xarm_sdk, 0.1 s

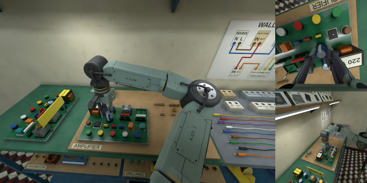R 600 176 80, 0 0 -100, 30 95 0, 28. Base. Head 4 38. Camera 242 6 505, 79 5 -62, 7 -100 0
arm.set_servo_cartesian([600.3, 175.6, 79.9, 179.9, -0.1, 162.6])
arm.set_gripper_position(197)
base.move(0.0, 0.0, 0.0)
head.move(3.9, 38.0)

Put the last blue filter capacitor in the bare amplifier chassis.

arm.set_servo_cartesian([601.4, 174.6, 76.9, 180.0, -0.1, 162.6])
arm.set_gripper_position(126)
base.move(0.1, 0.0, 0.0)
